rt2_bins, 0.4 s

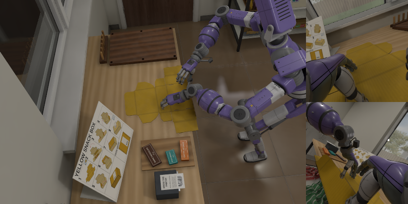R 561 -55 84, 38 42 -82, 57 59 57, 74, tips 17 1 124, 21 90 125, 4 90 125, -12 91 122. L 659 53 23, 13 -26 -96, -99 -11 -11, 84, tips 16 0 126, 21 -99 126, 4 -99 125, -12 -100 122. Base. Camera 733 1101 1429, 2 -61 -80, -100 6 -7

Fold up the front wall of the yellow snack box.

0 146 128 120 128 128 128 107 126 130 128 128 128 128 128 128 128 128 128 128 128 128 128 128 128 128 6 127 132 127 128 128 128 128 128 128 128 128 128 128 128 128
